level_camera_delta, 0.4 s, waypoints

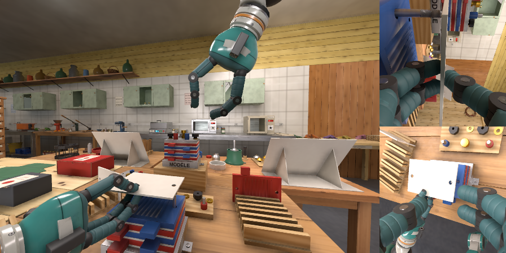R 35 -37 280, -43 85 30, 89 45 -1, 30, tips 0 -24 145, 12 23 147, -12 23 147. L -123 148 266, 46 5 89, 4 -100 3, 0, tips 0 8 145, 12 -7 146, -12 -7 146. Base. Head 1 1. Camera 293, 0 3 100, 100 0 0

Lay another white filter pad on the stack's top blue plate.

R500500500500500500499t500500500i500500500m500500500 L500506501493500501500t500479488i500517491m500516492 B500500500
